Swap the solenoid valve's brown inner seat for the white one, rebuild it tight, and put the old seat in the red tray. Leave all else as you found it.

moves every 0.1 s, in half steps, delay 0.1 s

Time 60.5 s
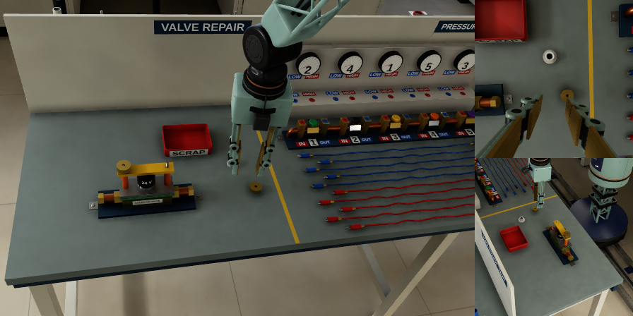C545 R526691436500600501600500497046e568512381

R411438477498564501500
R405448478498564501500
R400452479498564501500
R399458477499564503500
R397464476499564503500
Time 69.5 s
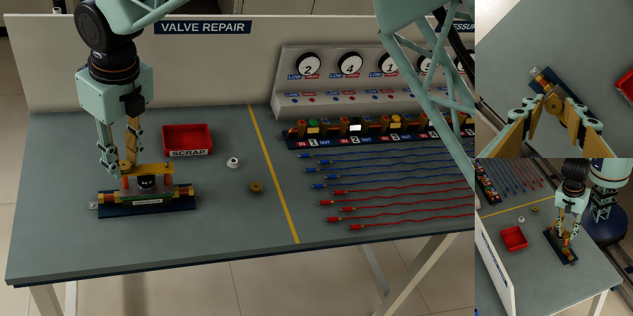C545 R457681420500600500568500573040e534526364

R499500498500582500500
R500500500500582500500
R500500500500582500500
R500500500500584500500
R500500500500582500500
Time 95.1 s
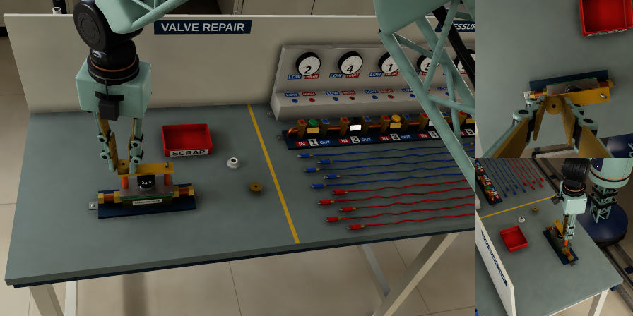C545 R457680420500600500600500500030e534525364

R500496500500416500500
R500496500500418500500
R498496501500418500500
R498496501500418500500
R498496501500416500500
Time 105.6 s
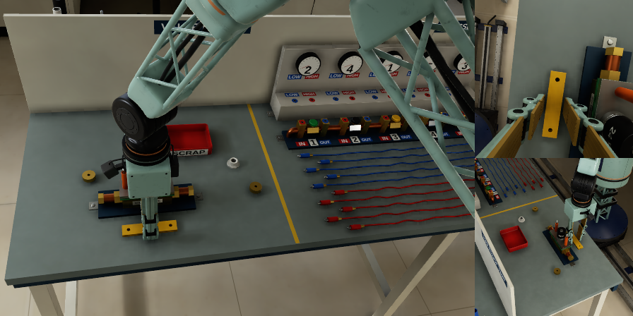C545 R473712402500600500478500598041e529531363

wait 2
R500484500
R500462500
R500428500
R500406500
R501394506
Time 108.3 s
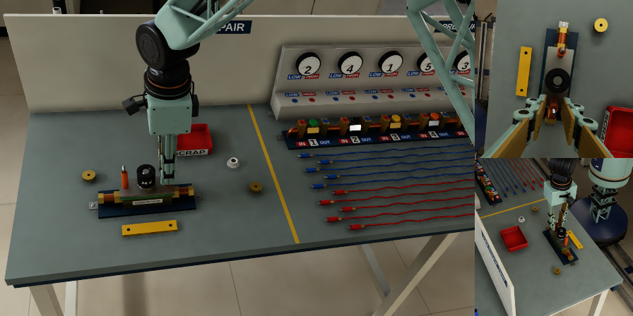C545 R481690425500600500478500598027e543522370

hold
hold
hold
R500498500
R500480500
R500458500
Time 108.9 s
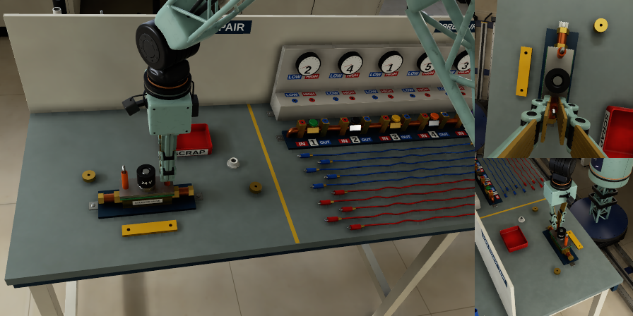C545 R481690425500600500478500598012e543522370

R500426500
R500406500
R500396500
R502402503
R514434519
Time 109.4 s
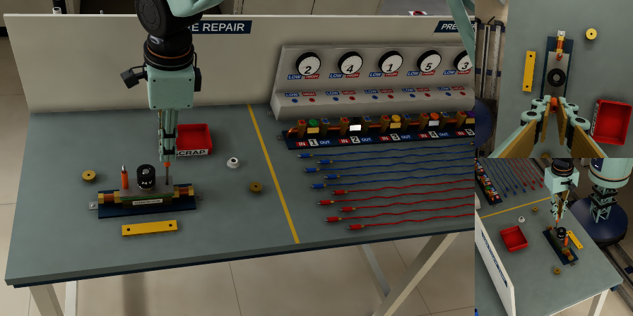C545 R481671425499600501478499598012e550512364

R530472538
R542520554
R551552560
R549574561
R546582556
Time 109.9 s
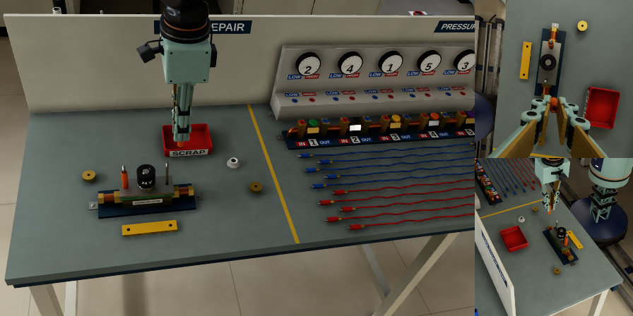C545 R488667435500600499478501598012e555511369

R540586550
R534592545
R529596536
R524596528
R516584518
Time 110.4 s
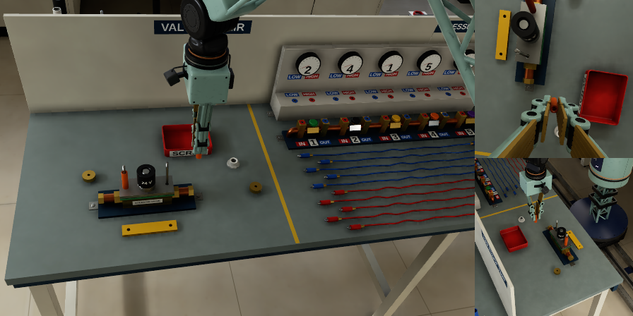C545 R498690448500600498478502598012e554524384

R508568509
R501542502
R500524500
R499508498
hold
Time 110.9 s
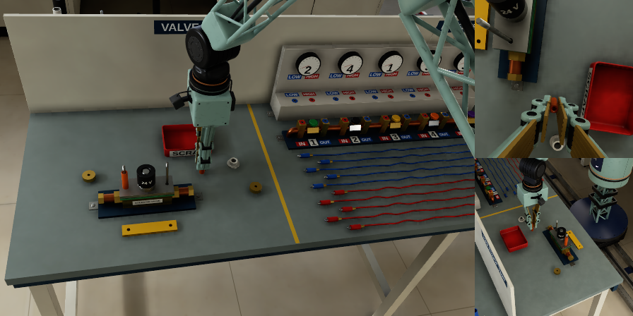C545 R501705450500600500478500598012e551533390

R500502500
hold
R500502500500500500517
hold
hold
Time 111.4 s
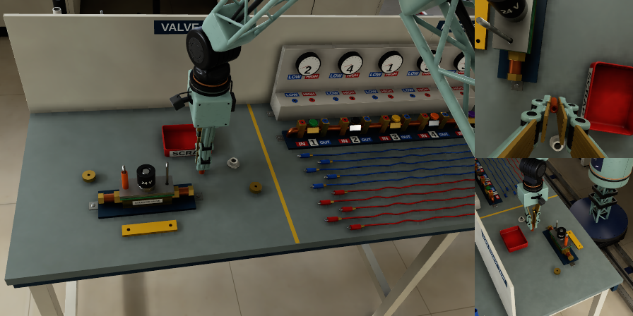C545 R501705450500600500478500598012e551533390

hold
hold
hold
hold
hold
R500480500
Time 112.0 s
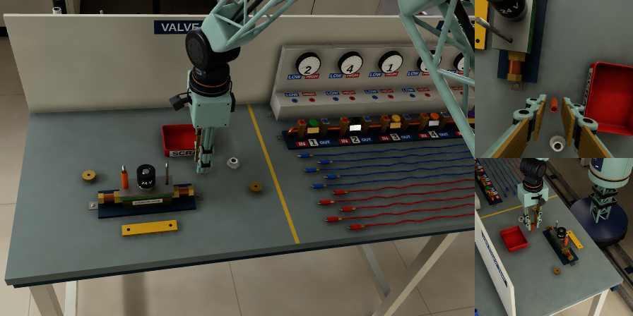C545 R501706450500600500478500598030e551533390

R500456500
R495422496
R485406491
R468404478
R450416465
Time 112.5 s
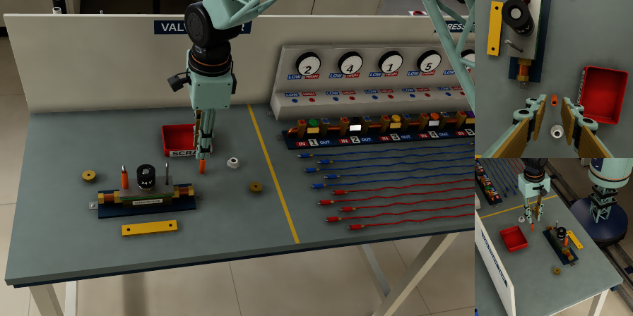C545 R499689449500600501478499598030e554524385

R432432455
R423442446
R418452442
R417462441
R412472441
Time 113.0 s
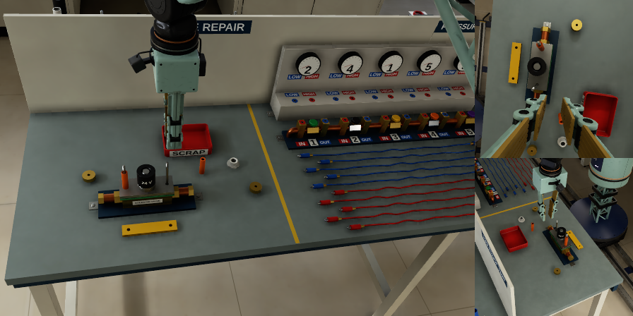C545 R480673436500600501479499598030e550517372

R411484439
R411502439
R422524445
R448556464
R476580484
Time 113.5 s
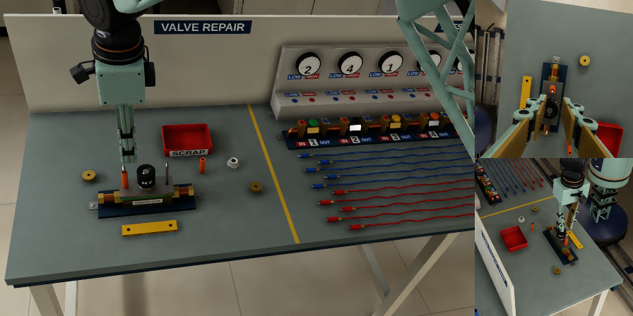C545 R459673421501600501478500598030e538521363

R495586499
R500572500
R503544501
R503526501
hold
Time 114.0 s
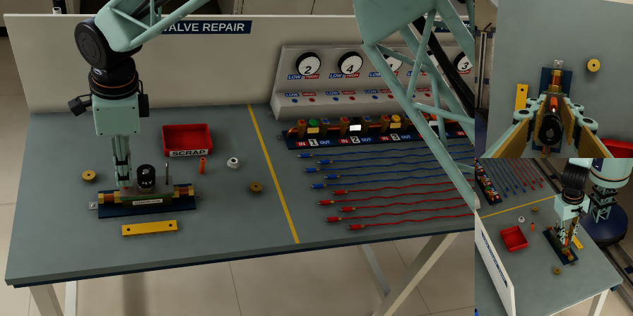C545 R457690420501600500478500598030e531530366

R500504500
hold
hold
R500500500500500500470
hold
hold
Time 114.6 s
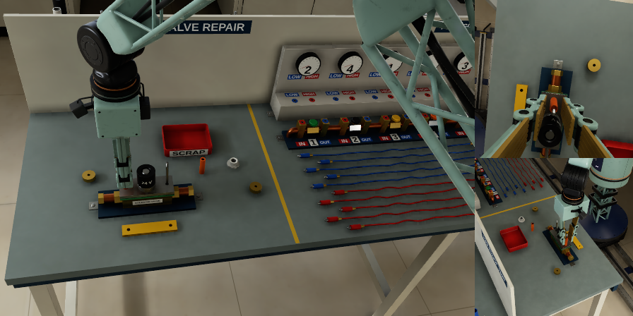C545 R457690420500600500478500598028e530531366

hold
hold
hold
R500488500
R500468500
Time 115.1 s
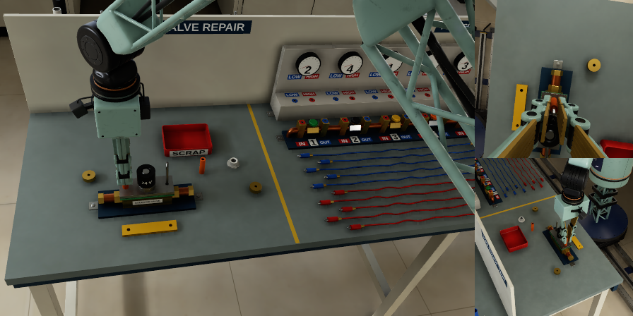C545 R457690420500600500478500598012e530531366

R500438500
R500412500
R500394500
R503392501
R513416513
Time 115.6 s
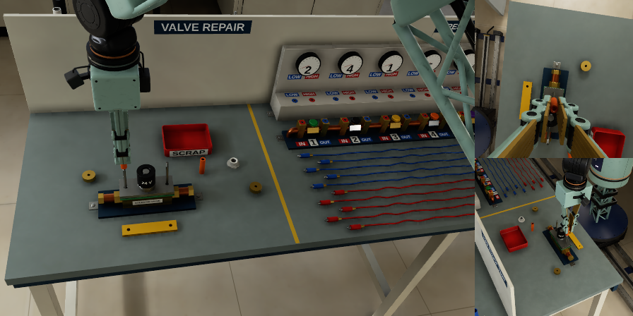C545 R457670420499600501478499598012e536522362

R534456536
R552504555
R565540564
R565562564
R561574561
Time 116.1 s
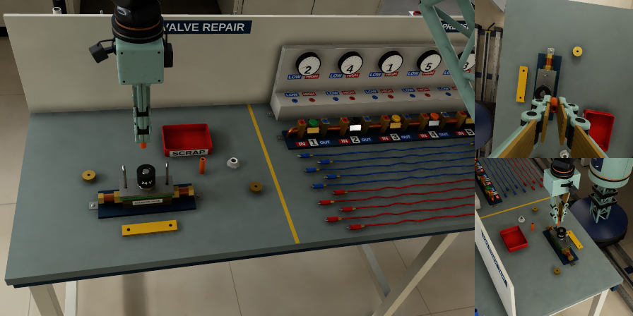C545 R469667431500600499478501598012e544518366

R555580556
R551584549
R544592541
R535598535
R523594523
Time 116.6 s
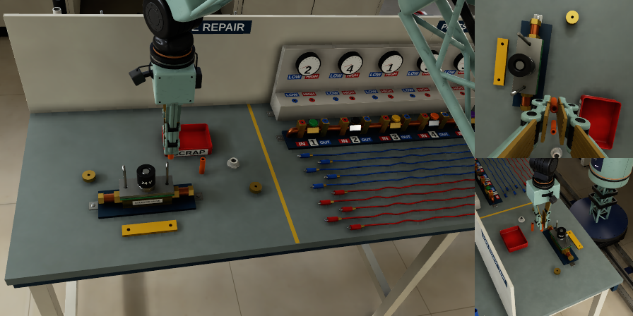C545 R482689444500600499478501598012e545527379

R512582512
R504558502
R500536500
R499516498
hold
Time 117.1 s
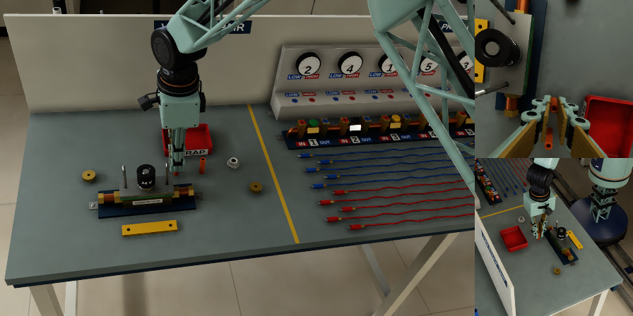C545 R484705446500600500478500598012e542537386

R500502500
hold
hold
R500502500500500500517
hold
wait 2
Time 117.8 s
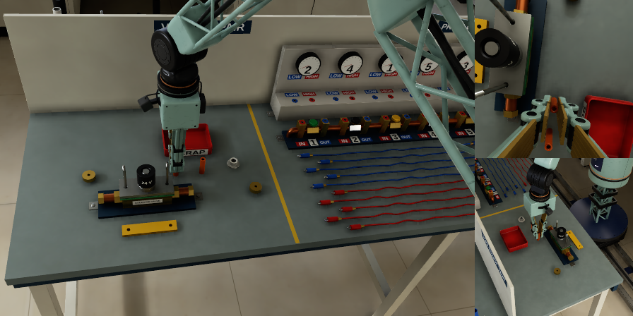C545 R484706446500600500478500598017e542537386

hold
hold
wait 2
R500480500
R500458500
R500426500
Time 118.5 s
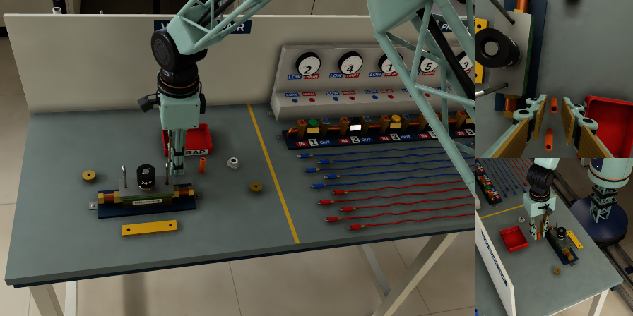C545 R484705446500600500478500598030e542537386

R499408498500500500538
R494398490
R488400480
R474412462
R463428443
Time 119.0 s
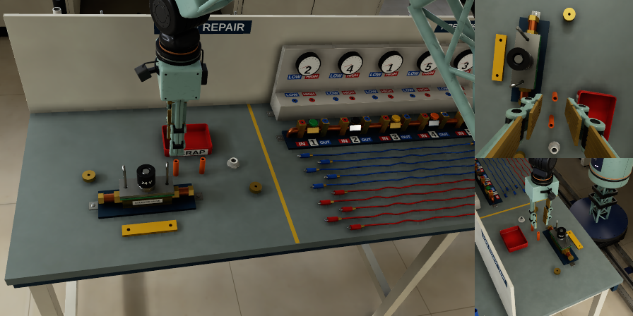C545 R483682444499600501478499598053e548523378

R452458426
R449494421
R453534426
R462566441497500499500
R480592468
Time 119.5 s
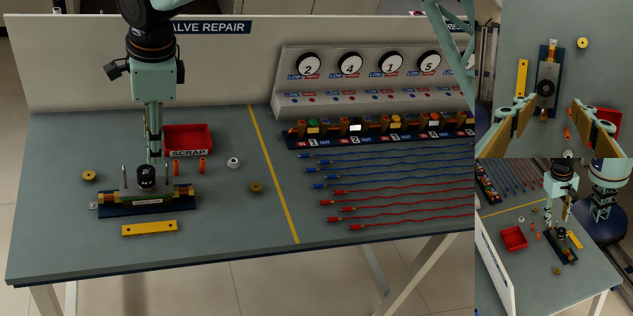C545 R471674427500600501478499598068e543518366

R493598488
R500584500
R501564502
R500540500
R502522499
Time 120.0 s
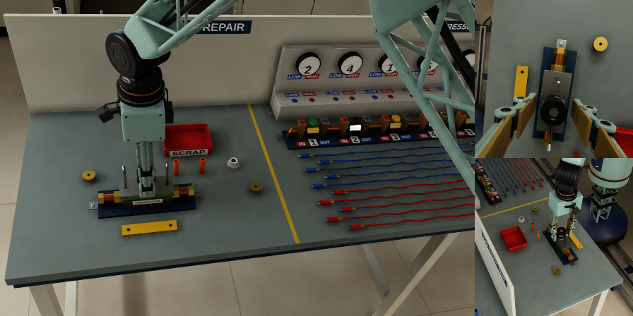C545 R469696423501600500478500598068e535529370

R502508499
hold
hold
hold
R500500500500500500460
R500500500500500500460
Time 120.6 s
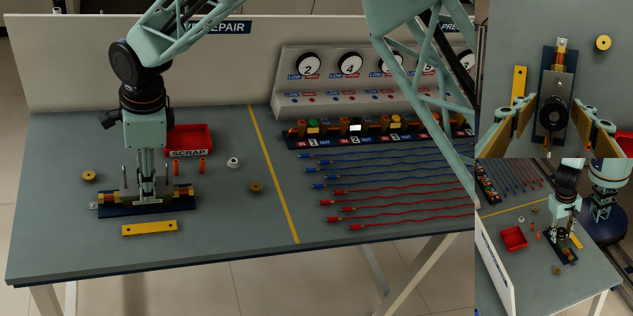C545 R469698422500600500478500598068e534530370

R500500500500500500460
R500500500500500500460
R500500500500500500490
R500500500500500500490
R500488500500500500490
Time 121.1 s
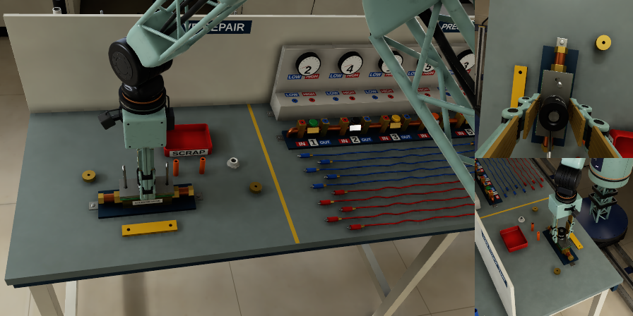C545 R469698422500600500478500598053e534530370

R500468500
R500442500
R498424501
R500416500
R500416500
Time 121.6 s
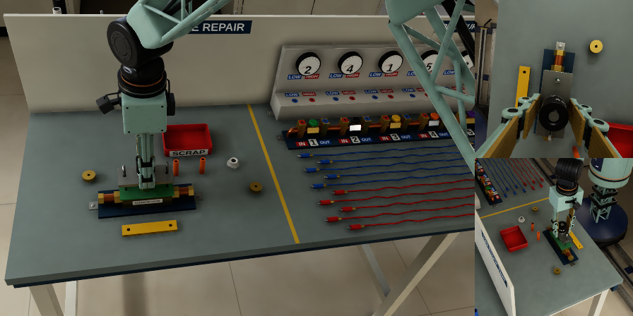C545 R469686422500600500478500598053e538525367

R499420505
R494426513
R483450538
R470490570
R460528592
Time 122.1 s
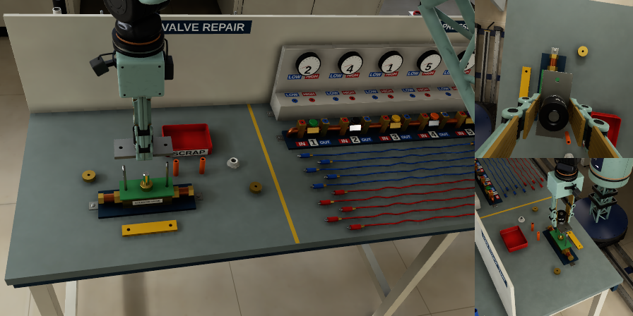C545 R467669427500600500478500598053e543517364

R456550597
R458558596
R458566593
R461570587
R462574584
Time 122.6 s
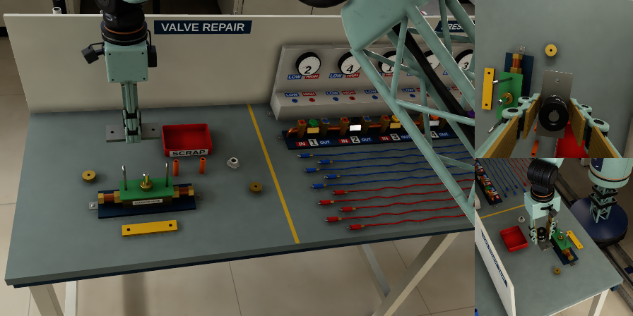C545 R456682452502600498478503598053e534542381

R466582582
R469590575
R473590559
R482584536
R490564518
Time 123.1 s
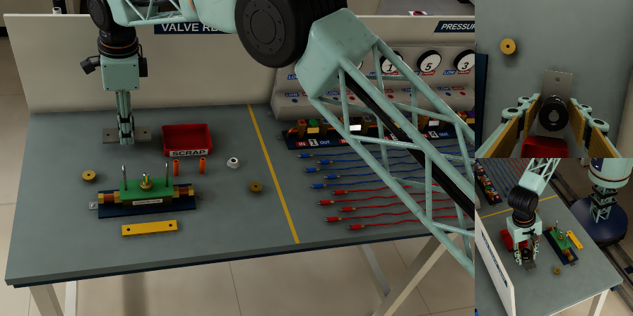C545 R448704470502600498478502598053e526572395

R497540507
R498516501
R500504500
hold
hold
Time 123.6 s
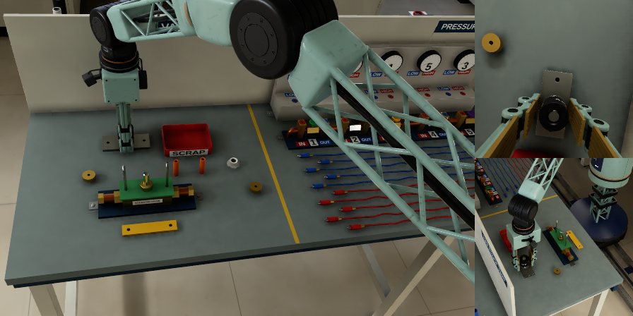C545 R448711471500600500478500598053e525578396

R500500500
R500502500500500500514
hold
hold
hold
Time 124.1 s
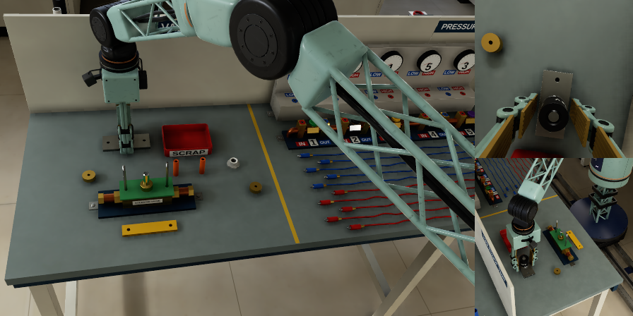C545 R448712471500600500478500598068e525578396

hold
hold
R500478500
R500450500
R500416500
R502398496500500500475
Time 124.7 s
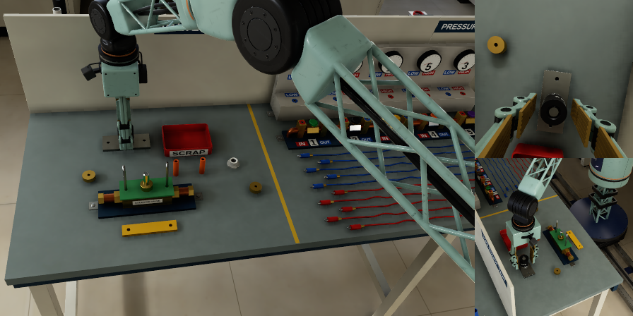C545 R448705471500600500478500598068e526575396

R510398478
R520404455
R530424430
R537442414
R541456402
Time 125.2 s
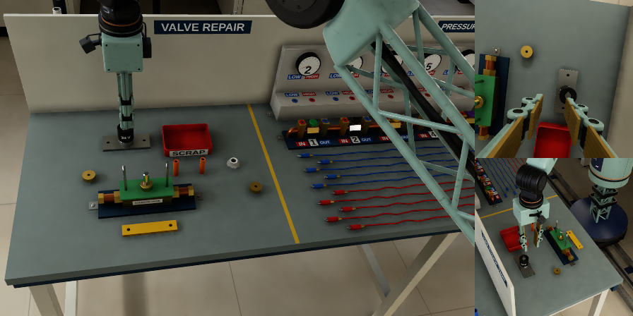C545 R452682461499600501479499598042e531552388

R544468399
R546478395
R545490393
R544508396
R542528404
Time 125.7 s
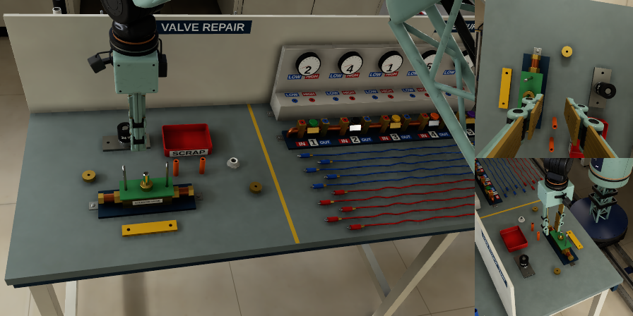C545 R464675434498600502479498598042e539526371

R529560436
R514586468
R503592493
R501580497
R500548500
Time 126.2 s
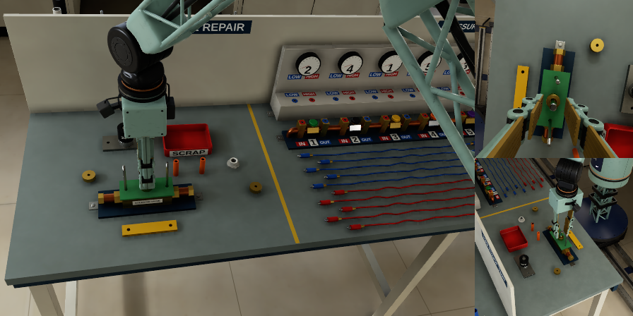C545 R469693423500600501478499598042e537526368

R500528500
R502510499
hold
hold
hold
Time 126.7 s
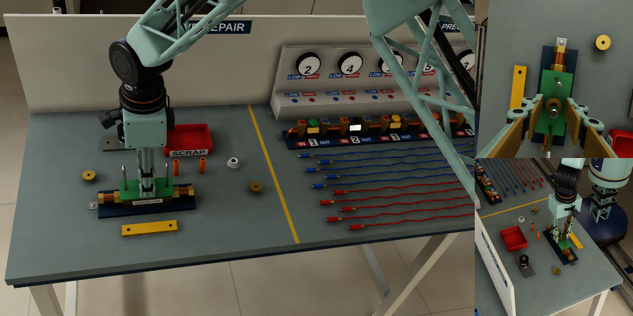C545 R469698423500600500478500598042e534530370

R500500500500500500460
R500500500500500500460
R500500500500500500460
hold
R500500500500500500469
hold
R500496500
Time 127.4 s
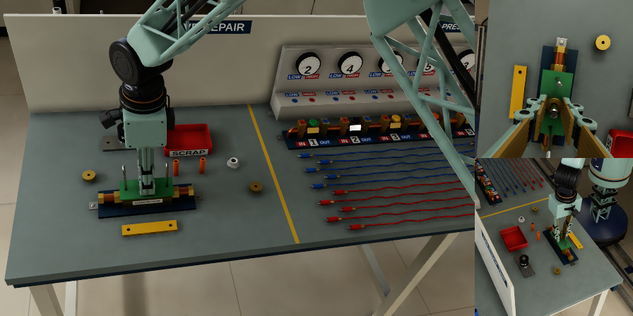C545 R469698423500600500478500598028e534530370

R500476500
R500450500
R505416501
R514398503
R540400508
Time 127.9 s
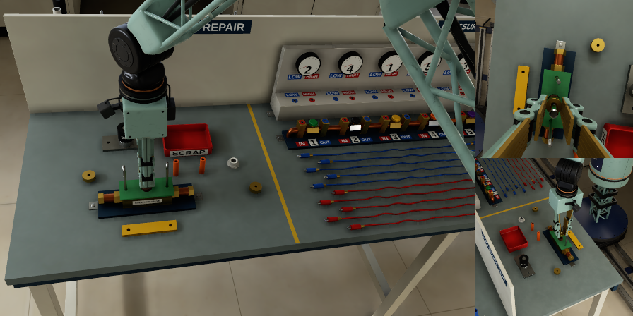C545 R469689423499600501478499598028e538524368

R566422516
R590466525
R603508526
R602546525
R595562522
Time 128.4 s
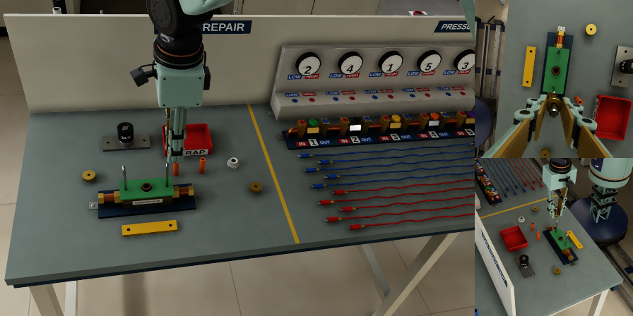C545 R487674427498600500478499598028e553511367

R585574521
R578584520
R569590517
R560596515
R541588510
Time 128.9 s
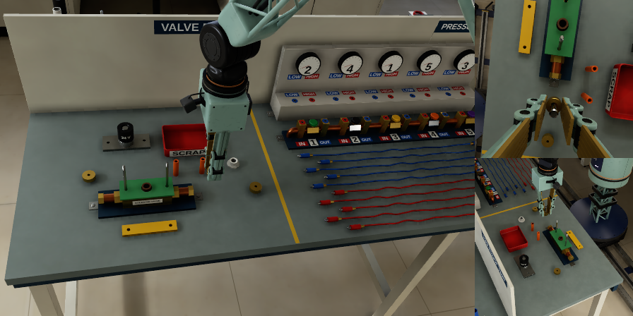C545 R509694432499600499478501598028e557517378

R526576505
R511550503
R503528501
R502508499
R500502500
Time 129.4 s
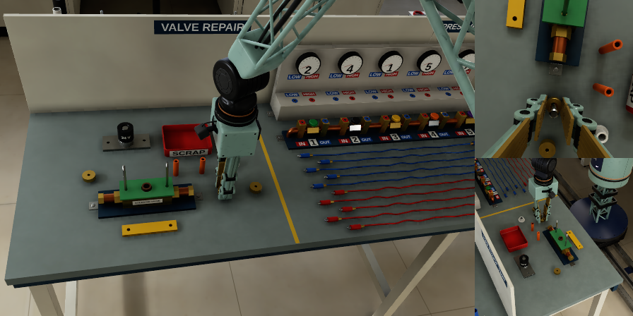C545 R515711434500600500478500598028e555526387

hold
hold
R500502500500500500515
hold
hold
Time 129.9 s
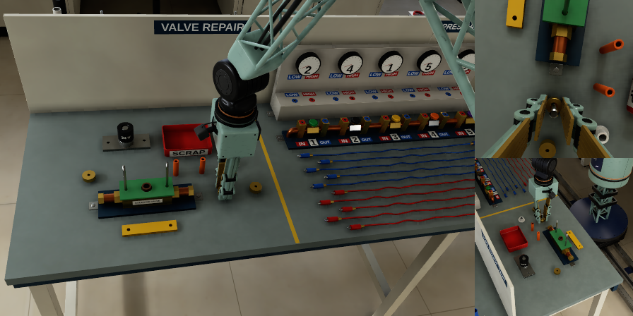C545 R515712434500600500478500598028e555526387

hold
hold
hold
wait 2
R500480500
R500454500
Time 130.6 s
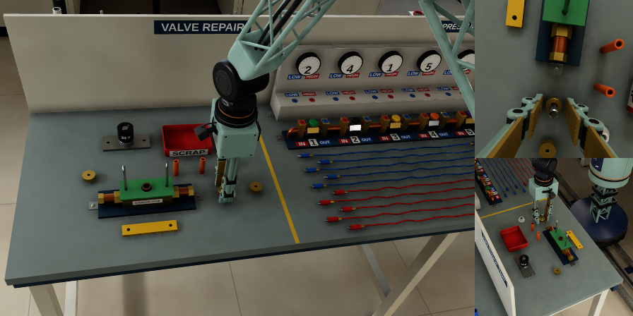C545 R516712434500600500478500598043e555526387

R496422498
R491404496500502500495
R475396494499504498500
R457400491499506498500
R436416487499510498500
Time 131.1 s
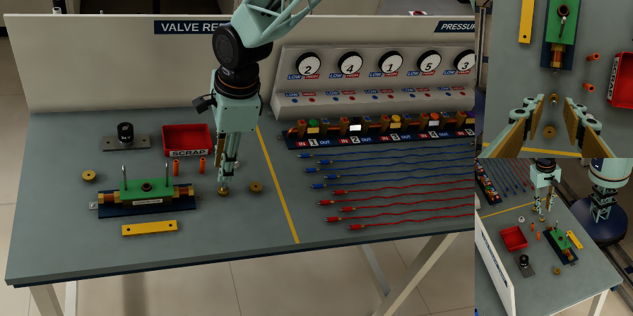C545 R512689433499600501480499598038e560514378

R423428481499514498500
R409444478497514499500
R401458476498514501500
R397478476498516501500
R393494474500518500500
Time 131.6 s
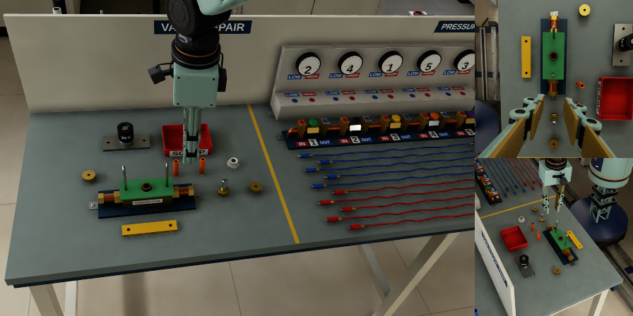C545 R490673428500600500492500600038e555510367

R398524475501516502500
R411550477499514503500
R442580486499510503500
R469598495
R490592499
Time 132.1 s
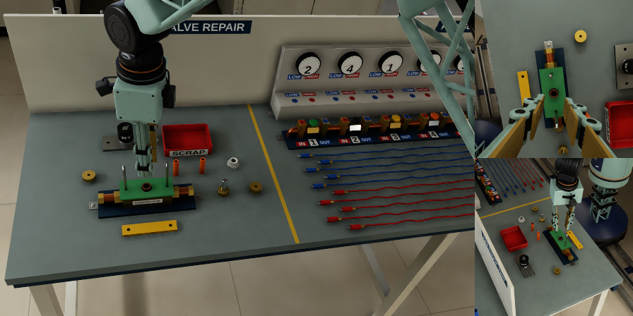C545 R469685422502600500504500600038e539522366

R498572501
R503548501
R503526501
R500512500
hold
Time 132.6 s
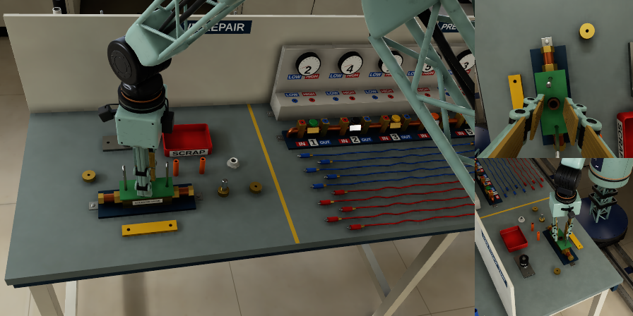C545 R469698423501600500504500600038e534531370

hold
hold
R502500499500500500474
hold
R500500500
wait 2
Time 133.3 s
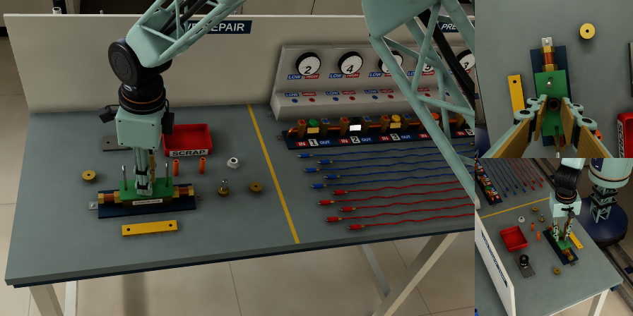C545 R469699423500600500504500600021e534531370

hold
R500500500500496500500
R500500500500472500500
R500500500500450500500
R500500500500460500500
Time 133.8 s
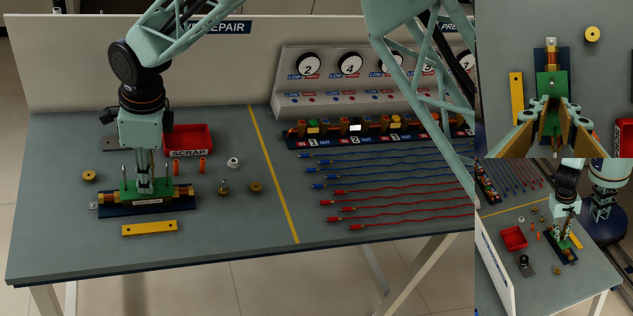C545 R469699423500600500491500600020e534531370

R500500500500484500540
R500500500500498500540
R500500500500500500540
R500500500500500500537
hold
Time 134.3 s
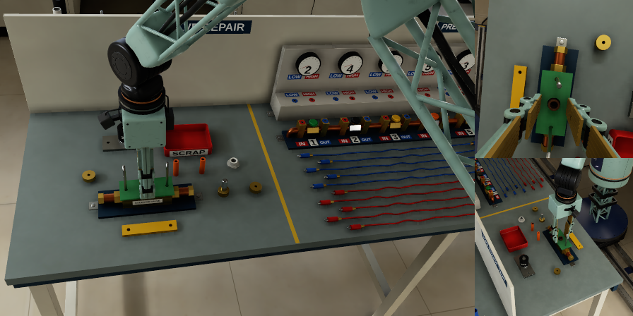C545 R469699423500600500478500598056e534531370

hold
hold
R500504500
R500510500
hold
hold
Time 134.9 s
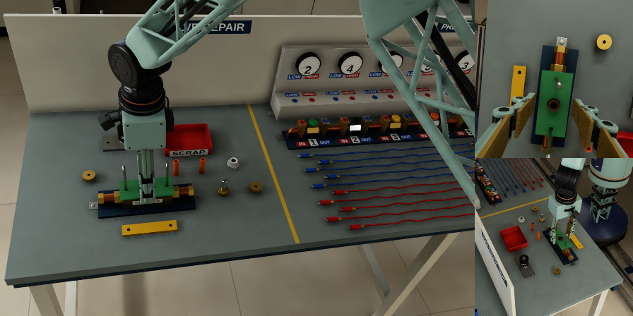C545 R469700423500600500478500598072e534531371

hold
hold
R500500500500500500460
R500500500500500500460
R500500500500500500460
R500500500500500500460
